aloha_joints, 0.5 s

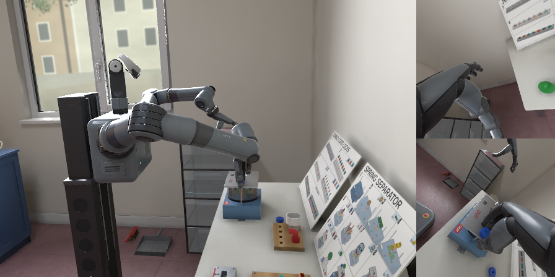R joints 99 76 -110 100 -33 49 107, 509 -118 148, -1 1 -100, 5 100 1, 33, tips 16 22 124, 26 71 125, 6 71 125, -13 40 66. L joints 125 119 -116 127 -103 67 -131, 461 329 213, 0 0 -100, -96 -28 -1, 96, tips 17 32 109, 31 -126 110, 6 -127 111, -20 -126 107. Torso joints 580. Base. Camera 479 -1294 573, -7 97 -22, 100 6 -5
[2.173, 2.085, -2.017, 2.212, -1.792, 1.169, -2.281, 1.00, 0.017, 0.032, 0.109, 0.031, -0.126, 0.110, 0.006, -0.127, 0.111, -0.020, -0.126, 0.107, 1.736, 1.326, -1.925, 1.746, -0.583, 0.855, 1.862, 0.35, 0.016, 0.022, 0.124, 0.026, 0.071, 0.125, 0.006, 0.071, 0.125, -0.013, 0.040, 0.066, 0.580, 0.000, 0.000, 0.000]

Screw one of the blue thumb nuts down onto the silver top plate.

[2.173, 2.086, -2.017, 2.211, -1.791, 1.169, -2.283, 1.00, 0.017, 0.032, 0.110, 0.031, -0.125, 0.110, 0.006, -0.127, 0.112, -0.020, -0.126, 0.107, 1.671, 0.942, -1.818, 1.277, -0.607, 1.601, 1.009, 0.35, 0.016, 0.022, 0.124, 0.025, 0.071, 0.125, 0.006, 0.072, 0.125, -0.013, 0.040, 0.067, 0.580, 0.000, 0.000, 0.000]
